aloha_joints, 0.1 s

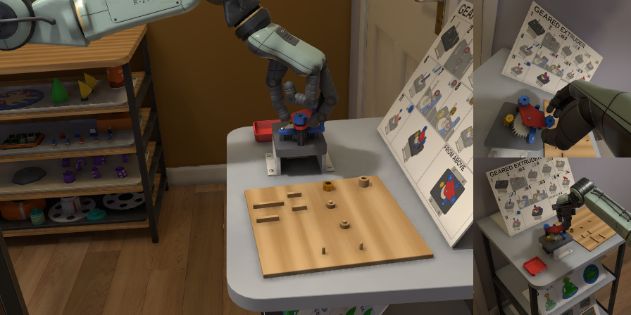R joints 11 -6 106 -16 -66 27, 520 -120 124, 0 0 -100, 81 -59 0, 34, tips 20 29 148, 31 83 150, 8 83 149, -13 48 79. Torso joints 825. Camera 193 -927 483, 22 86 -45, 96 -28 -7
[0.194, -0.111, 1.858, -0.276, -1.161, 0.469, 0.30, 0.020, 0.029, 0.148, 0.031, 0.083, 0.150, 0.008, 0.083, 0.149, -0.013, 0.048, 0.079, 0.825]

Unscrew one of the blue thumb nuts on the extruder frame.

[0.112, -0.077, 1.824, -0.445, -1.274, 0.789, 0.30, 0.020, 0.030, 0.148, 0.031, 0.083, 0.150, 0.008, 0.083, 0.149, -0.013, 0.048, 0.079, 0.825]
